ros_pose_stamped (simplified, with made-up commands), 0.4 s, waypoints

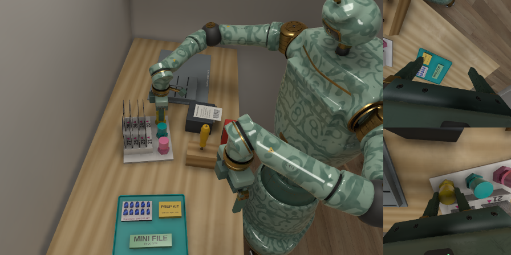R 575 -268 66, 0 0 -100, 16 99 0, 37. L 519 246 278, 0 0 -100, 0 100 0, 110. Base. Camera 788 605 955, -26 -63 -73, -95 30 8
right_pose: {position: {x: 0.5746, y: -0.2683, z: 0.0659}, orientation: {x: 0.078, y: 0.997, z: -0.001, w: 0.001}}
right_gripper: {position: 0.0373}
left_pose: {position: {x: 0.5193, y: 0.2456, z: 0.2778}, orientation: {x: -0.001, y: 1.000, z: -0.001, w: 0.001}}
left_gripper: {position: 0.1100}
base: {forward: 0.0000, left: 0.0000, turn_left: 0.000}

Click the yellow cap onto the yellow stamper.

right_pose: {position: {x: 0.5748, y: -0.2699, z: 0.0694}, orientation: {x: 0.077, y: 0.997, z: -0.002, w: 0.001}}
right_gripper: {position: 0.0000}
left_pose: {position: {x: 0.5214, y: 0.2449, z: 0.2773}, orientation: {x: 0.000, y: 1.000, z: 0.000, w: 0.000}}
base: {forward: 0.0001, left: 0.0000, turn_left: 0.000}
